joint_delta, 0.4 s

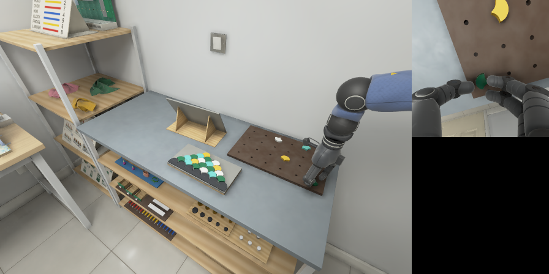R joints 118 49 -130 117 -67 5 -161, 673 -338 39, 2 -3 -100, 70 -72 4, 22, tips 0 -23 159, 15 21 161, -15 21 160. Torso joints 602. Camera 141 5 630, 78 10 -62, 13 -99 0

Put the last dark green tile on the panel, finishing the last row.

R483502498499512480498490t500506500i500495500m500496500
